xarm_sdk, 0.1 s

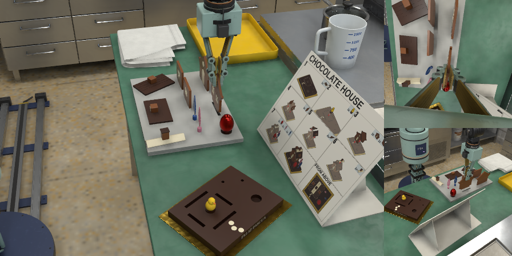R 875 -33 143, 0 -1 -100, 100 -4 0, 7. Camera 512 -1253 909, 18 78 -61, 97 -23 0
arm.set_servo_cartesian([875.1, -32.7, 142.8, 179.8, 0.3, 87.9])
arm.set_gripper_position(33)

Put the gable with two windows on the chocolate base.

arm.set_servo_cartesian([858.6, -74.0, 163.4, 180.0, 0.0, 82.1])
arm.set_gripper_position(23)
